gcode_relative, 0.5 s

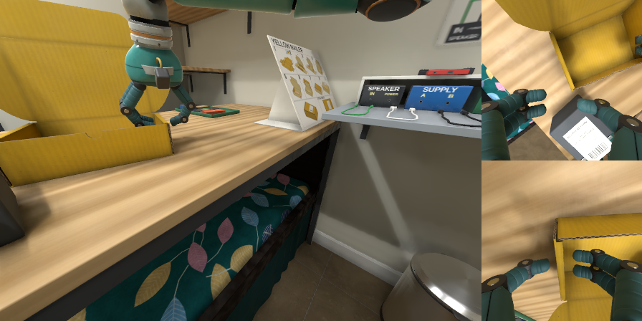R 571 113 893, 25 15 -96, -43 90 3, 30, tips 0 -25 130, 12 23 131, -12 22 130. L 437 321 984, 18 0 -98, 1 -100 0, 41, tips 0 29 130, 12 -28 131, -12 -28 131. Base. Head -7 25. Camera 192 -11 978, 90 -11 -42, -12 -99 0

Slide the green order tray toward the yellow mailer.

T1 G91 G1 X0.8 Y0.4 Z34.5 A0.0 B0.0 C0.0 S30.4
T2 G91 G1 X0.0 Y0.0 Z0.0 A0.0 B0.0 C0.0 S40.6
